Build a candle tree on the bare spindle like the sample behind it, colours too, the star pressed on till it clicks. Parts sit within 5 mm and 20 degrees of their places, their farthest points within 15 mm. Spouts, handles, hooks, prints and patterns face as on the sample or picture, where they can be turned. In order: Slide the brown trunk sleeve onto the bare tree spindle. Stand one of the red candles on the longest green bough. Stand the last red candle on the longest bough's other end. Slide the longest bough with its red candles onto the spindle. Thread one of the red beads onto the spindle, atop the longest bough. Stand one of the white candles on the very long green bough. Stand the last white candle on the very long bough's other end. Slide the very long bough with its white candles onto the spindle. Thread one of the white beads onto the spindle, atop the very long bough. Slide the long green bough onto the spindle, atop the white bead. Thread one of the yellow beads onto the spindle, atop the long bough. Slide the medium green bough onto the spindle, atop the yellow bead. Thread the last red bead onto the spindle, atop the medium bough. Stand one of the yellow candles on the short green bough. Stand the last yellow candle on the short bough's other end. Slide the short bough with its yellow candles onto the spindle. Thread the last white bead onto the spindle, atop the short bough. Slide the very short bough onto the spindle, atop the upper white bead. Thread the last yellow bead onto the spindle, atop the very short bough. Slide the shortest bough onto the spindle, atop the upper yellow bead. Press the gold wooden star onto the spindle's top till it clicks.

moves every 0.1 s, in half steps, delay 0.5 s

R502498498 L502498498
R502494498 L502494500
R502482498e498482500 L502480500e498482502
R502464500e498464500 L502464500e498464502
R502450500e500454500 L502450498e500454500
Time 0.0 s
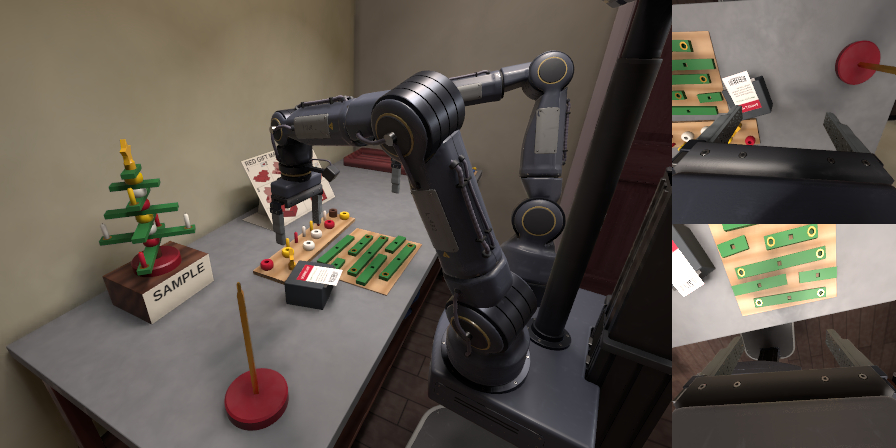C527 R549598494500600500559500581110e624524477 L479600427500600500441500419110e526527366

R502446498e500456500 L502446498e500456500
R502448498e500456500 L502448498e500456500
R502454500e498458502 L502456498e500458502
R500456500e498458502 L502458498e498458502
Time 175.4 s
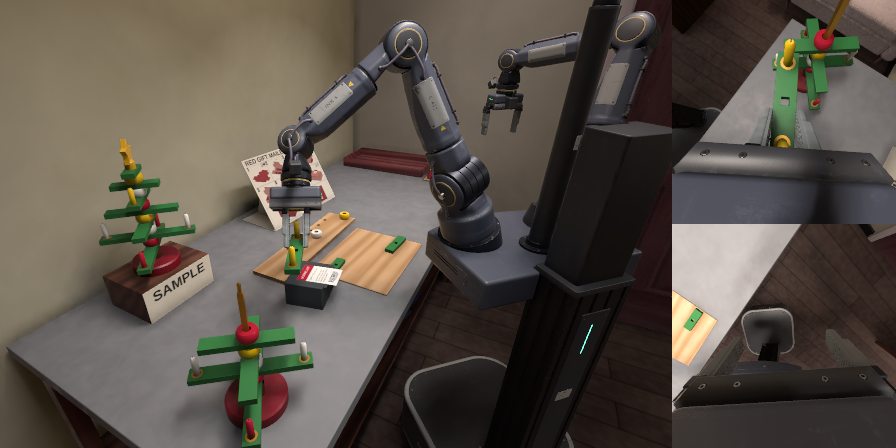C527 R642578568500600500596500528110e692503509 L475602413503582443400501496029e533509467

L484476450
L495488474
hold
L502498500
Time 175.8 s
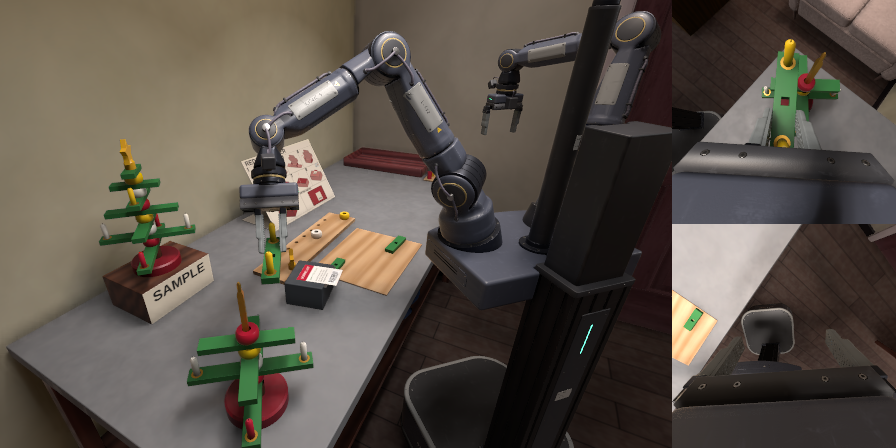C527 R642578568500600500596500528110e692503509 L467593393508582444401500486029e522517464

L502498500500498500500
hold
hold
hold
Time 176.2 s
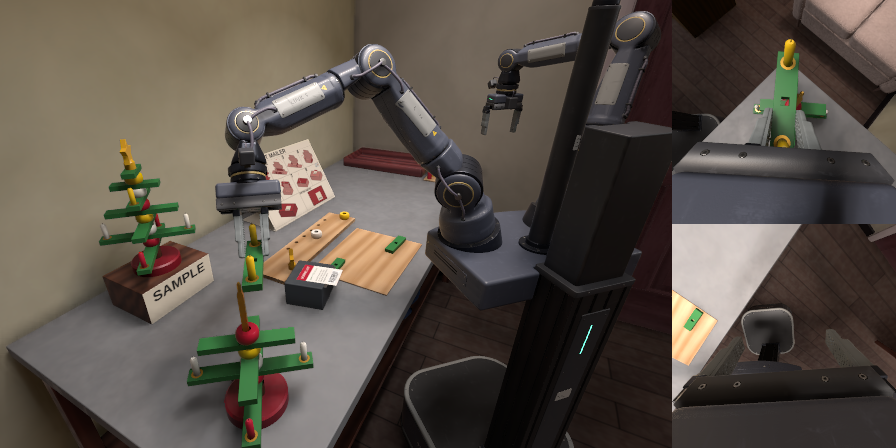C527 R642578568500600500596500528110e692503509 L463589384510582443401500483029e518520461

hold
L504498500
L506496500
hold
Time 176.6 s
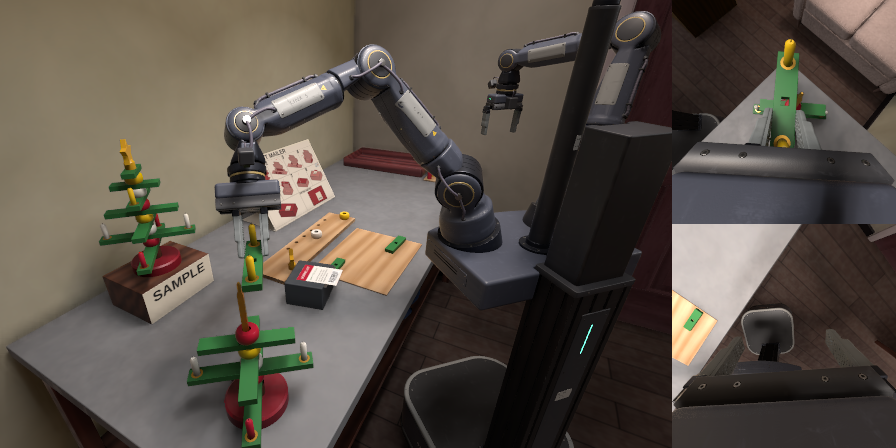C527 R642578568500600500596500528110e692503509 L463589384510582443402500482029e518520461

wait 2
L489502484
L477506471
L473512463
L477516469
L487524480
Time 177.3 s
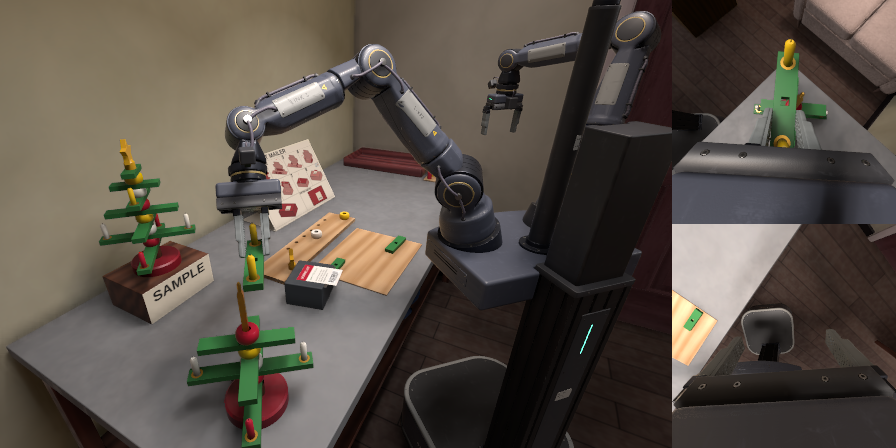C527 R642578568500600500596500528110e692503509 L463589384510582443402500482029e518520461

L496530492
L502534500
L504540500
L502560500
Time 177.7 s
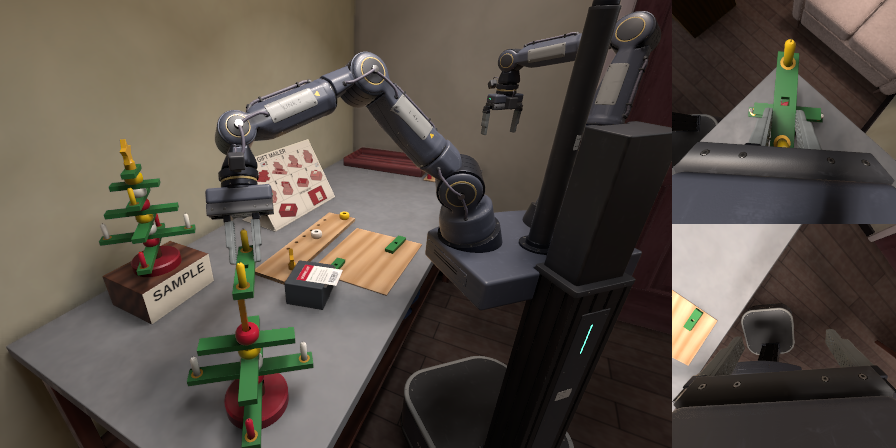C527 R642578568500600500596500528110e692503509 L459591379511582444402501482029e512526458

L502578498e474534507
L502580498e474536507
L502564500e480530503
L504546500e486522500
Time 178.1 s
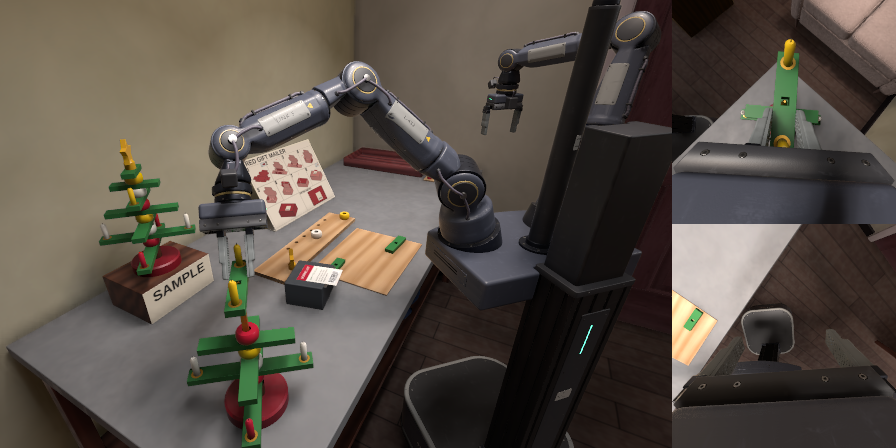C527 R642578568500600500596500528110e692503509 L457597377510582443402500482029e510529458

L504528500500500502510e492512500
L502512500e496506500
Le498504500
hold
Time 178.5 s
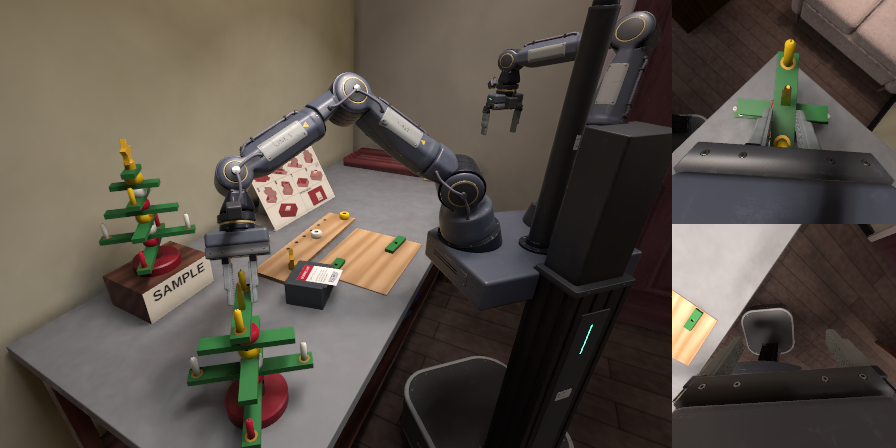C527 R642578568500600500596500528110e692503509 L457613377511582443402500482029e504536459

L502500498
hold
hold
hold
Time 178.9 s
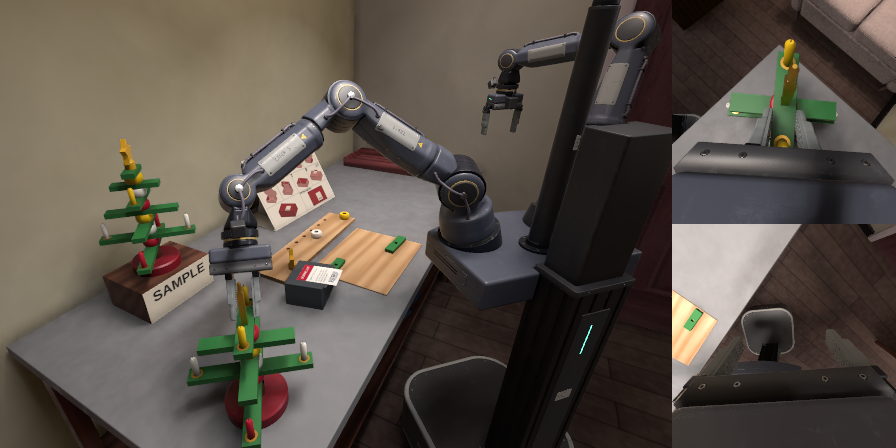C527 R642578568500600500596500528110e692504509 L457618377510582443402499482029e503537459

hold
L500484512
L499470524
L497458538
L498458548500502498514
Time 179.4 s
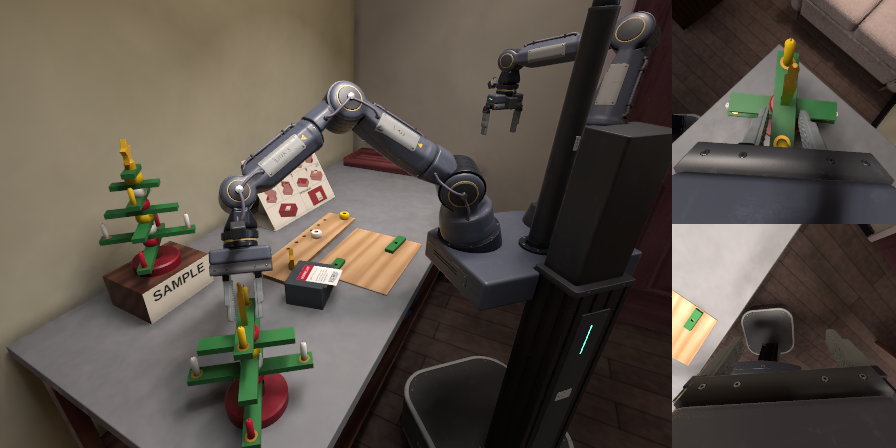C527 R642578568500600500596500528110e692504509 L457618377510582443402500482039e503537459

L502474566500504498500
L507494582500508500500
L513510596498510500500
L517518601496512500500e530478563
L517524603498512500500e528484563
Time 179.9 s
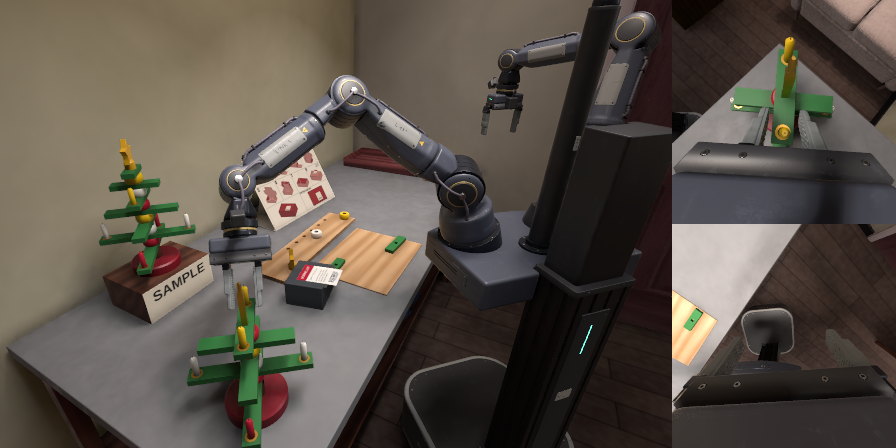C527 R642578568500600500596500528110e692504509 L456612383510582443402500483039e507533463

L518526607498512500500
L519522601498512498500
L519524605498512498500
L517524603498512500500
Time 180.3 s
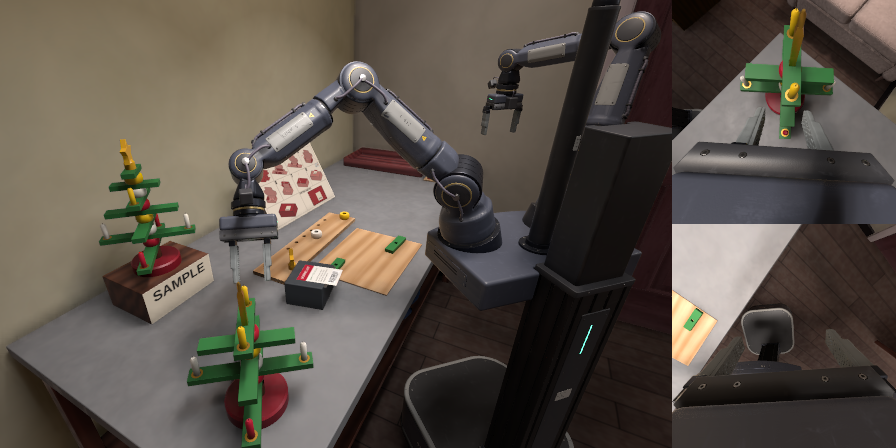C527 R642578568500600500596500528110e692504509 L458612401507581442401500489053e513527473

L517524603498512500500
L517524603498512500500
L517524605498512500500e530514561
L517524605498512500500
